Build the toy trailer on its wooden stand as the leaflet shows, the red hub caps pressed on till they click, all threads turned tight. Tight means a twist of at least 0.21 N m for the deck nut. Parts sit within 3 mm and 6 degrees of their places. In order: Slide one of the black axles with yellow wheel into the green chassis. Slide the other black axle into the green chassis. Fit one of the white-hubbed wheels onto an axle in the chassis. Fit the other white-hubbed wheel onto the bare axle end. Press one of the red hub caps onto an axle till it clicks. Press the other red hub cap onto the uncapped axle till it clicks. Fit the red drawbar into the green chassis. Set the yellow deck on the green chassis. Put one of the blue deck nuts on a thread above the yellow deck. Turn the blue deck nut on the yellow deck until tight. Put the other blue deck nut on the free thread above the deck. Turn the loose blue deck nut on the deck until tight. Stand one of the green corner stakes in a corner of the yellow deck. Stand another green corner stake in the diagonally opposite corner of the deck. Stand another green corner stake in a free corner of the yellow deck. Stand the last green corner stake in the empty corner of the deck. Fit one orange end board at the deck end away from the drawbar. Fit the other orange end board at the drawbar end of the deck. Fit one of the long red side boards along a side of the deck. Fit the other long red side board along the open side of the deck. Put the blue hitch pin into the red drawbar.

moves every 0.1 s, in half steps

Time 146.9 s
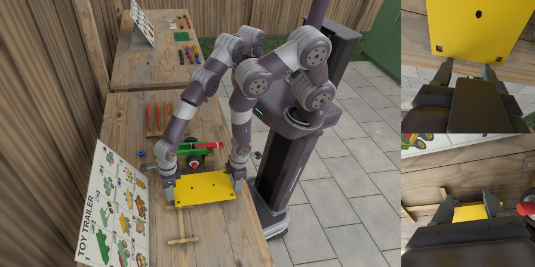C543 R475724403502600495482505598062e506623449 L542724414502600500482500598062e540596414

hold
R511492506e503496499 L487488500e499490502
R511480506e503484499 L487476500e499478502
R511466506e501468498 L487462500e501464503
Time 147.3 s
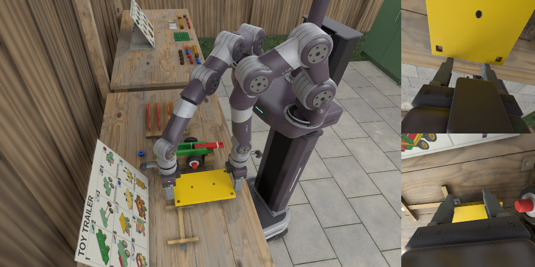C543 R475722403502600495482505598062e506622449 L542721414502600500482500598062e540594414

R511454506e501456498 L487452500e502454501
R511446506e501450498 L487444500e502446501
R511448506e501452498 L488444498e502446501
R512452507e501454498 L488448498e502450501
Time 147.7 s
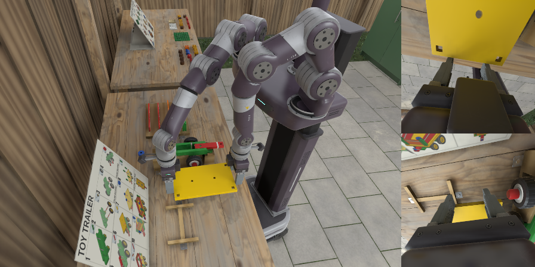C543 R475712403502600495482505598062e506611449 L542712414502600500482500598062e540584414

R511456506e503458499 L487452500e499454502
R511456506e503460499 L487454500e499456502
R511456506e501458498 L487452500e499454502
R511456506e501458498 L487452500e499454502
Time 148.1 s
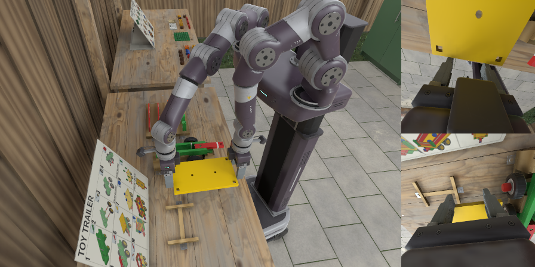C543 R475702403502600495482505598062e506602449 L542701414502600500482500598062e540575414

R511456506e501460498 L487452500e499454502
R512458507e502462501 L487454500e499456502
R511458506e503462499 L487454500e499456502
R511460506e501464498 L487456500e499458502
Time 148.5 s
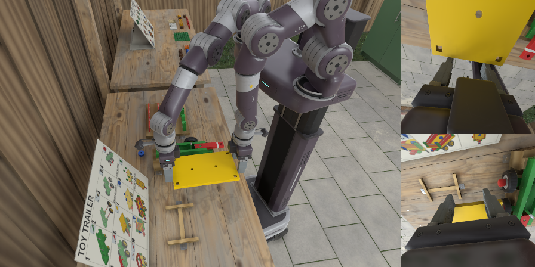C543 R475694403502600495482505598062e506593449 L542693414502600500482500598062e540566414

R511468506e502472501 L487464500e497464501
R512480507e502484501 L488476498e496478500
Re501496498
hold
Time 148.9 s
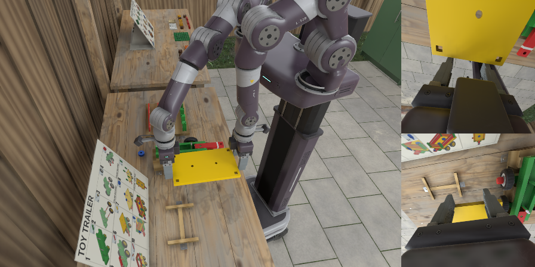C543 R475689403502600495482505598062e506588449 L542689414502600500482500598062e540561414

L487496500
Re502502501 Le499496502
hold
R505500516 L482496509
